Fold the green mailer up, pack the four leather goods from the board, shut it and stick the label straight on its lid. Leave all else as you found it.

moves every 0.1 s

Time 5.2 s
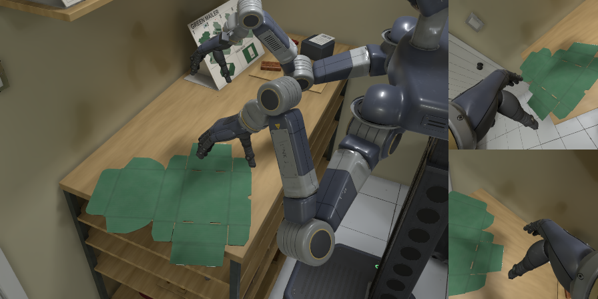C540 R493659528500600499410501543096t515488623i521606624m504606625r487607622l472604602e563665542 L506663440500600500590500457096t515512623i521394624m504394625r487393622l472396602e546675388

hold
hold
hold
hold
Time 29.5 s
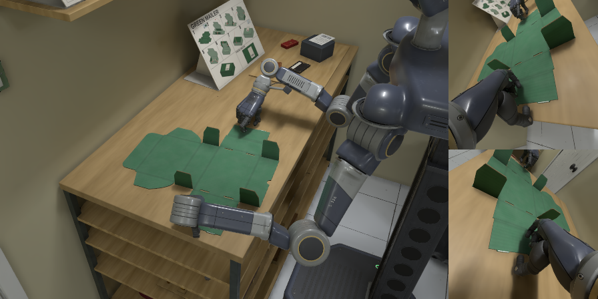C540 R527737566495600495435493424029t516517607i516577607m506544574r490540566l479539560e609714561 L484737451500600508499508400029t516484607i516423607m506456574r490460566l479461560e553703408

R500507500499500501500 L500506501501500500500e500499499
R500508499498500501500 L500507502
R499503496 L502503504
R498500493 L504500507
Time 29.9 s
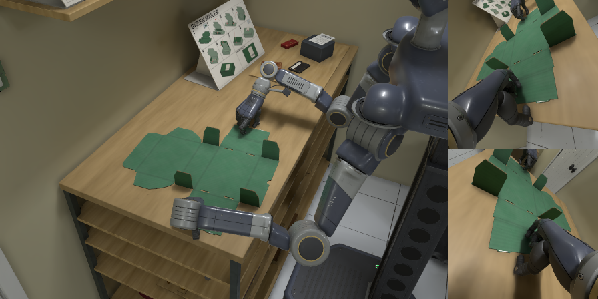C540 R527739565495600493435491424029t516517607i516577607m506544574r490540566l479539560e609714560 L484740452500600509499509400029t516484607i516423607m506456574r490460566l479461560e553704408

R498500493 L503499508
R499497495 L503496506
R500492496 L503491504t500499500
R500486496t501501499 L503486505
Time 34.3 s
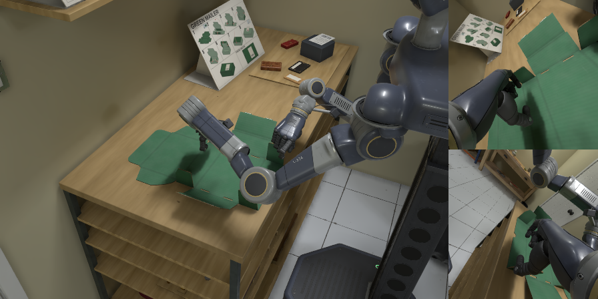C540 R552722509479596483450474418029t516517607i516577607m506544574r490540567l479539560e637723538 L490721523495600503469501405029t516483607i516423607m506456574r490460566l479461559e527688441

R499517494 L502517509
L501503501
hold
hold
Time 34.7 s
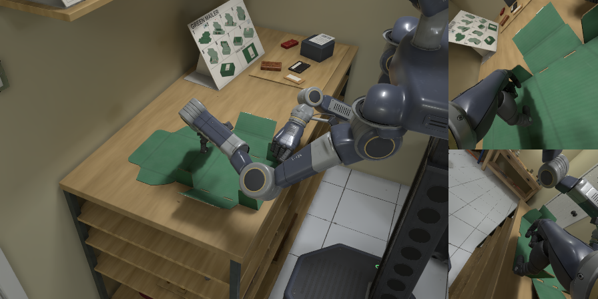C540 R552729506478596483452474416029t516517607i516577607m506544574r490540567l479539560e639723537 L490727528493600501466498406029t516483607i516423607m506456574r490460566l479461559e527689444

R500500501 L503521498
R498500501 L505540498
R495500502 L505538498
R494498503 L503524499
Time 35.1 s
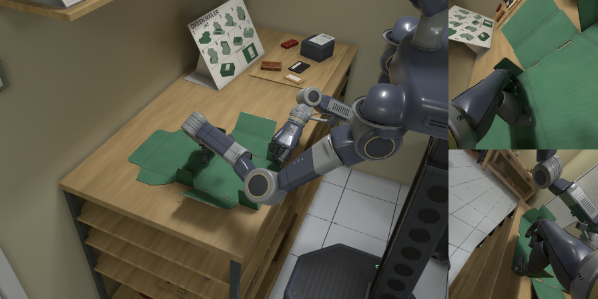C540 R550729507478596483452474416029t516517607i516577607m506544574r490540567l479539560e638723537 L492740527494600501467499406029t516483607i516423607m506456574r490460566l479461559e531694444

R493495504 L501512499500500501500
R491493505 L501512499
R488490506499500500500 L501512499i499500502
R485487507499500501500
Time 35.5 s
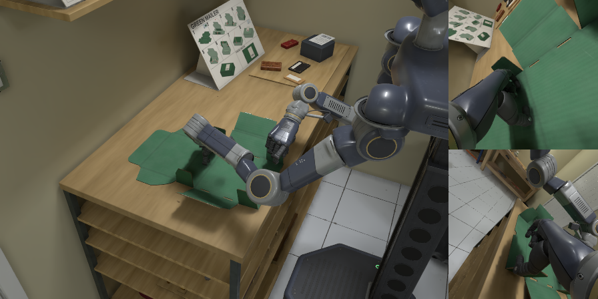C540 R547726508478596482452474416029t517516607i516577607m506544574r490540567l479539560e633723540 L492740527492600502467499406028t516483606i516423606m506456574r490460566l479461559e531694444

R481485509499500501500
R476486511498500501500 Lt501501501i500499503
R470489513t496500500 Li499499503
R465495516498499501500t495500500
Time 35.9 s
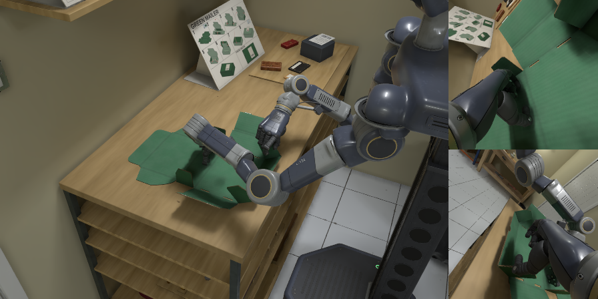C540 R538720512477595481452472417029t519516607i516577607m506544574r490540567l479539560e622721545 L492740527492600502467499406028t516483607i516423606m506456574r490460566l479461559e531694444

R463503517498499501500t495501500 Li499499503
R464508516t495501500
R473494504502500498500t497500500 Lt501501500i499498503
R483476490505500494500 Li499498504
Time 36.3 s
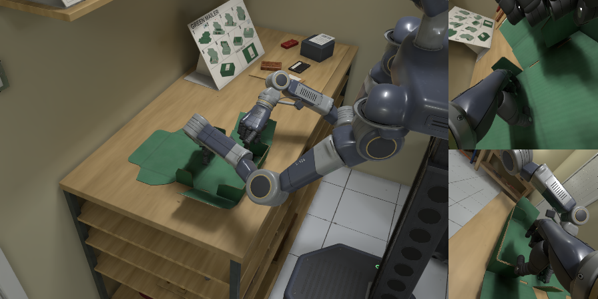C540 R524719517478596481452472417028t514517607i516577607m506544574r490540567l479539560e609717550 L492740527492600502467499406028t516484607i516424607m506456574r490460566l479461559e531694444

R485474475507500493500
R483482467507501493500t502500500 Li499497504
R483497464507501492500
R485512467507501492500t502500500
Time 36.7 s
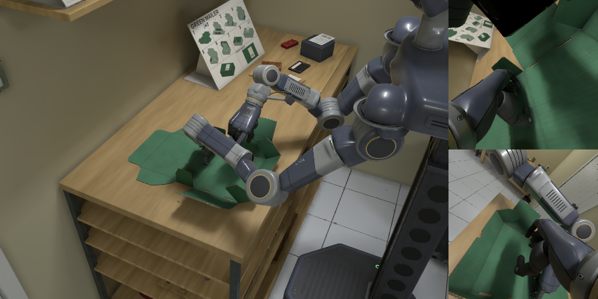C540 R518712505490599491449487415029t515517607i516577607m506544574r490540567l479539560e593708549 L492740527492600502466500406029t516484607i516424607m506456574r490460566l479461559e531694444

R493527479507501492500 Li499496504
R501534492506501493500
R503524499503500496500
Li498495504
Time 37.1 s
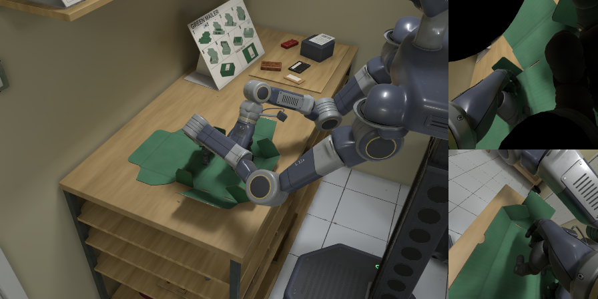C540 R517723499501600500447500415029t516517607i516577607m506544574r490540567l479539560e591707546 L492740527492600503466500406028t516484607i516424607m506456574r490460566l479461559e531694444

hold
hold
hold
R499500501 Li498494504
R498501501 Li498494505
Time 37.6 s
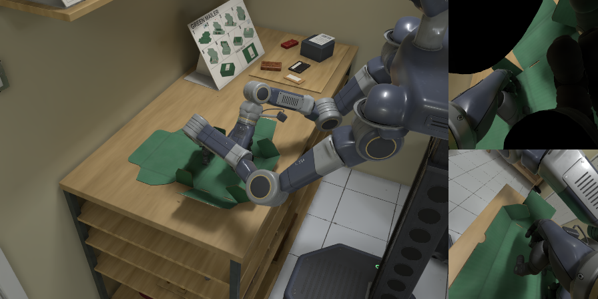C540 R516723499500600500448500415029t516517607i516577607m506544574r490540567l479539560e591707546 L492740527493600503466500406028t516483607i516424607m506456574r490460566l479461559e531694444

hold
hold
Li498493505
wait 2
Rt514507503i500508504m500500505r500500501
Rt539525502i501530507m498511531r500498514l500499506 Li498492505
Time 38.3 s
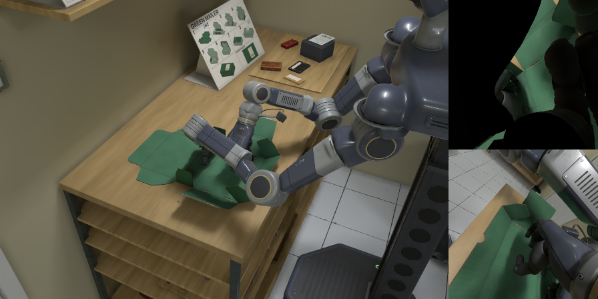C540 R516723499500600500448500415028t519518608i516579609m506543576r490540567l479539560e591707546 L492740527493600503466500406028t516484607i516424607m506456574r490460566l479461559e531694444

Rt550545490i504547501m497554550r497524546l497507529
Rt537559475i508548489m498597527r493575547l487542543 Lt502500501
Rt506560467i508530487m500594492r493603510l478575522
Rt488542475i506514490m501553476l485569496 Li498491505
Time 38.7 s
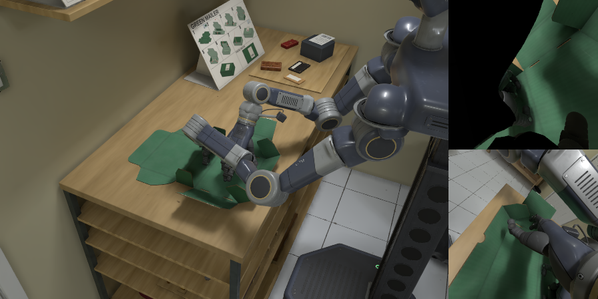C540 R516723499500600500448500415040t573581587i523636604m503636617r484612619l464581606e591707546 L492740527493600503466501406028t516483607i516423607m506456574r490460566l479461559e531694444

Rt487522484i504507493m501513490r500524487l495535486
Rt493507495i501496503m501496503r500502498l500512490 Lt501501500
Rt500499502i499472513m500477513r501490507l501502498
Rt504496503i497451510m500455512r502469511l504486507
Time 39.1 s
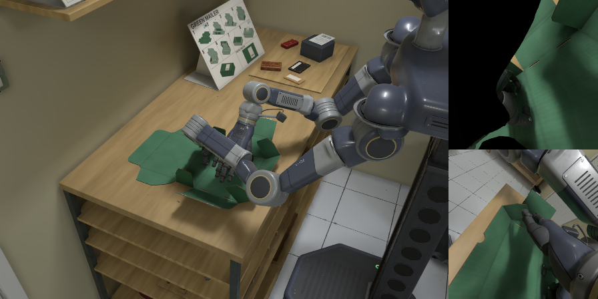C540 R516723499500600500448500415018t560602574i526630607m504641613r483636606l460618589e591707546 L492740527493600503466501406028t516483607i516423607m506456574r490460566l479461559e531694444

Rt504494505i498456500m500448501r503452505l506466508
Rt503495504i499471492m501461492r503456495l506460500 Li498491505
Rr501475493l504470493
Rm500494497l502485494 Li498490505
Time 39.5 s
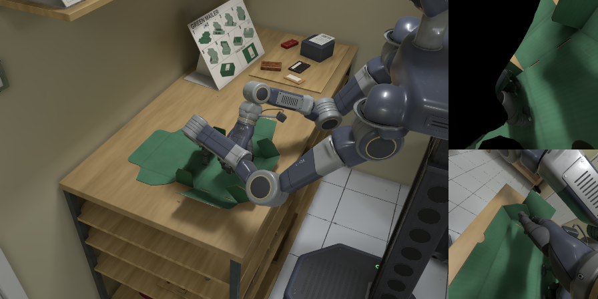C540 R516723499500600500448500415000t564596579i523583606m505587613r487585609l467578595e591707546 L492740527493600503466501406028t516483607i516423607m506456574r490460566l479461559e531694444

Rr500496498l501494498
R500504501 Lt502502501
R503523500
R505543499 L501511499
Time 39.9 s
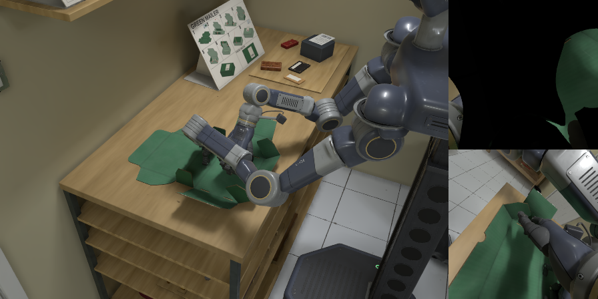C540 R517727499500600500448500415000t564595580i523581605m505584611r487578606l468569591e593709546 L492740527493600503466501406028t516483607i516423607m506456574r490460566l479461559e531694444

R503544499 L501501499
R501533500 L501487499i497490504
R501518500 L500470499501499500500t499500500e493490494
L497457497504499501500i500502498
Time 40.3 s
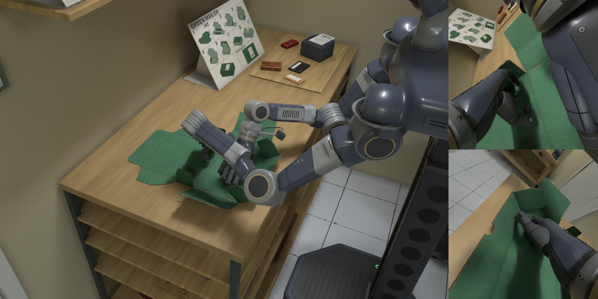C540 R517740498499600498448498415000t564595580i523581605m505582607r487578606l468569591e598712545 L491733527493600503467500406035t517485608i514414612m506456574r490460566l479461559e530692442

Rm500502505 L493453494505499500500t499499499i502508496
Rm500502506 L488455492505498500500i501508497
L482458488506498500500i501505498
Rm499503507 L478463484506499499500
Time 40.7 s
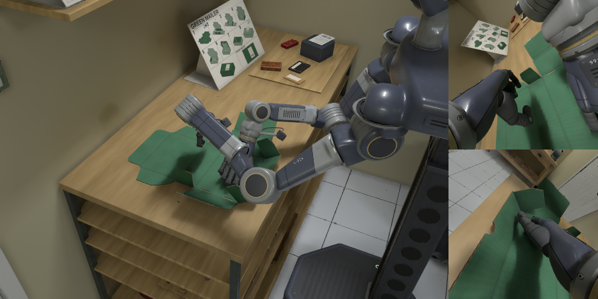C540 R517740498498600498448497415000t564595580i523581605m505582608r487578606l468569591e598712545 L486714523492599511469508405029t517484607i516422608m506456574r490460566l479461559e526687439

Rm499504507 L472471480506499499500
L467481478505498500500e491483494
L466499477505498500500
Rm500505507 L467515477506499500500
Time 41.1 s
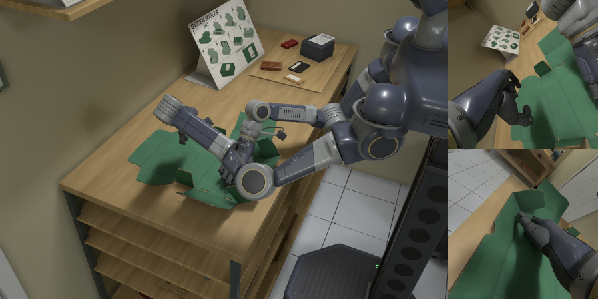C540 R517740498497600497448496415000t564595580i523581605m505582608r487578606l468569591e598712545 L474705516493598518471515406029t517484607i516423607m506456574r490460566l479461559e523681437

Rm500506507 L475530482506499500500
Rm500507508 L484540488506498500500
L492546492505498500500
Rm499508508 L497543495505499501500
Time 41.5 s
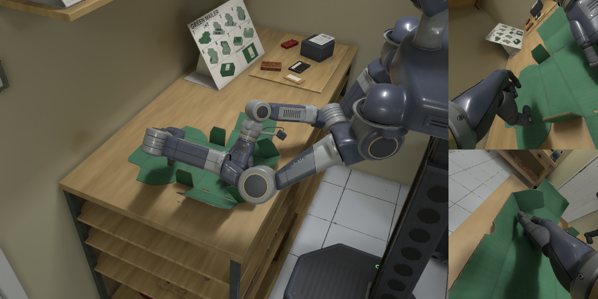C540 R517739498497600497448496415000t564595580i523581605m505582610r487578606l468569591e598712545 L464722509493596528473525407029t517484607i516423607m506456574r490460566l479461559e525685438

L500527498503499501500
Rm499509508 L500509500
hold
Rm499510507 L500500500
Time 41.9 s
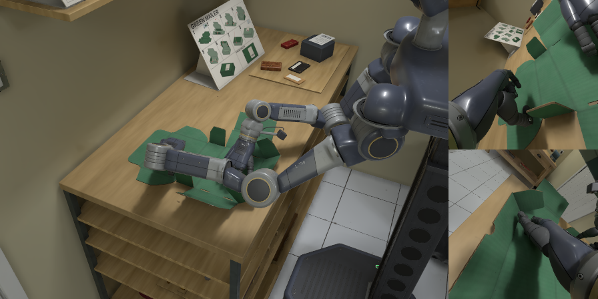C540 R517739498497600497448496415000t564595580i523581605m505582610r487578606l468569591e598712546 L464729508492595531474528408029t517484607i516423607m506456574r490460566l479461559e527688438

hold
Rm499510507
Rm499511507 L499500500
L499501500
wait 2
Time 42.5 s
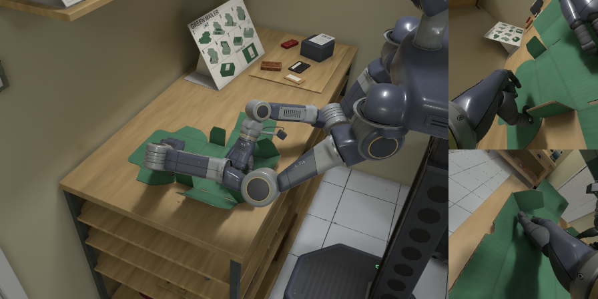C540 R517739498497600497448496415000t564595580i523581605m505583610r487578606l468569591e598712546 L464729508492595530474527407029t517484607i516423607m506456574r490460566l479461559e527688438

Rm499512506
hold
L502500499
L506500497
L509498495
L510495495501501502500e507508486
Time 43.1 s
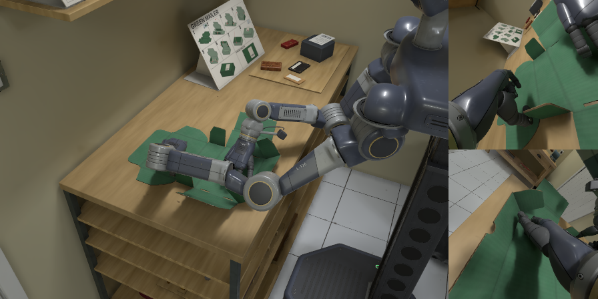C540 R517739498497600497448496415000t564595580i523581605m505583610r487578606l468569591e599712546 L466728507492595530474527407029t516483607i516423607m506456574r490460566l479461559e528690436

L512491495502502504500
L515488494503501506500
Rm498512507 L519486492504501507500
L522486490504502508500
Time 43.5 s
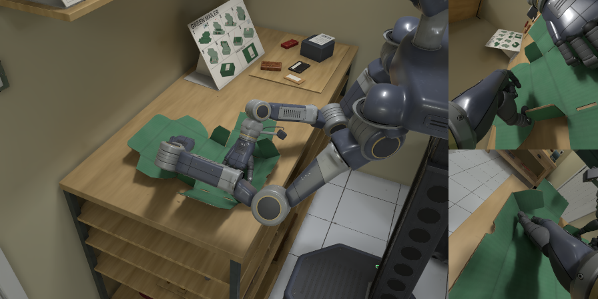C540 R517739498497600497448496415000t564595580i523581605m505583610r487578606l468569591e599713546 L472723505484592535469529409028t513483607i516423607m506456574r490460566l479461559e534696429

L526488488505502510500t505501500
L530492487506502510500
L533499486506502509500t507501500
L534507485505502509500t508501500
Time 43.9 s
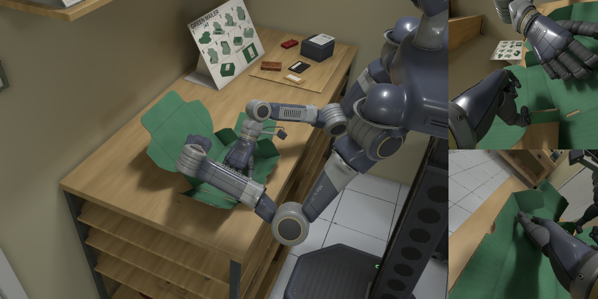C540 R517739498497600497448496415000t564595580i523581605m505583610r487578606l468569591e598713546 L481718501472587542462530413028t512483606i516423607m506456574r490460566l479461559e547706423

R502506502 L527510488504501506500
R502496503 L513508495t509502500
R508490512m500511505 Lt507502500
R519488529m500509503 Lt506502500
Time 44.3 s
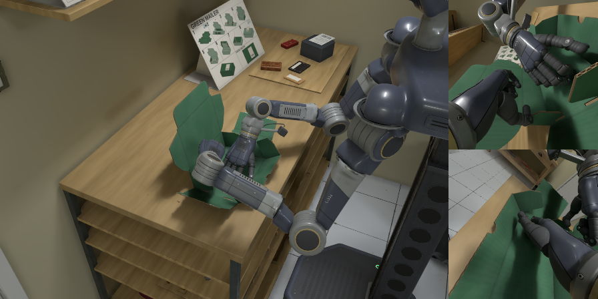C540 R519737501499600499448498415000t564595580i523581605m503594616r487578606l468569591e598713546 L490719497466582545458530414028t517483606i516423607m506456574r490460566l479461559e556712422

R524478534504500498500m501498499 Lt504503500
R521462524507499496500m501492497
R519453516510498494500m501491497
R521454515511498493500m500493496 Lt502502500
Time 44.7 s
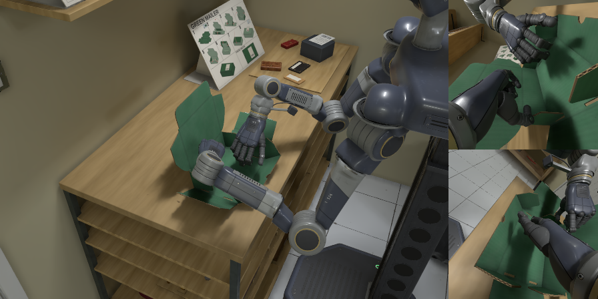C540 R528723512504600507449508414000t564595580i523581605m505588614r487578606l468569591e598711550 L490719497466583545458530414029t519484607i516423607m506456574r490460566l479461559e556712422

R527461521511498493500m500496497 Lt501502500
R532470528510498494500e491488518
R534483534510498494500e500489533 Lt501502500
R533495540510498494500e509487548
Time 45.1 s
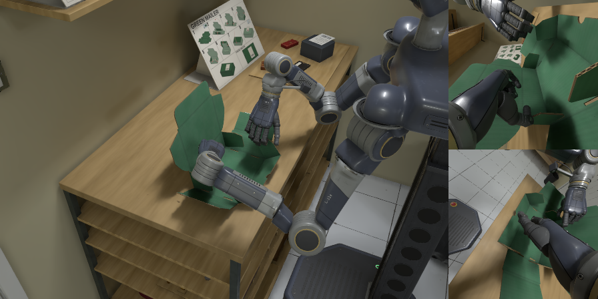C540 R541710524512597523453526415000t564595580i523581605m505584611r487578606l468569591e594706559 L490719497466583545458530414029t517484607i516423607m506456574r490460566l479461559e556712422

R525502533508498494500e511488543 Lt501501500
R513502517e506492522
hold
Lt502501500
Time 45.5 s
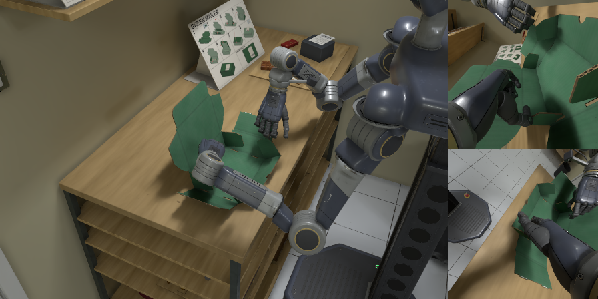C540 R548711533516594530456534417000t564595580i523581605m505584611r487578606l468569591e598703570 L490719497466583545458530414029t516484607i516423607m506456574r490460566l479461559e556712422

hold
hold
R500508500e504500505
R497514501e506498509 L501506500
